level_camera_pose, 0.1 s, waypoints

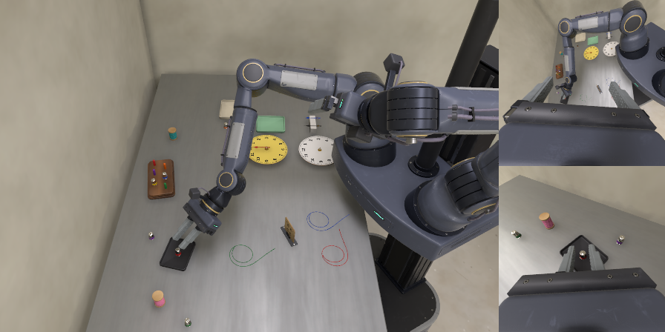R -199 1049 706, -66 58 -49, -59 0 80, 26. L 176 552 651, -26 67 70, 91 42 -6, 110. Base. Camera 1108, 0 72 69, 100 0 0
R450762426434558451441500580026 L544638413474567570591542494110 B500500500

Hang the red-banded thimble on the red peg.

B501499500
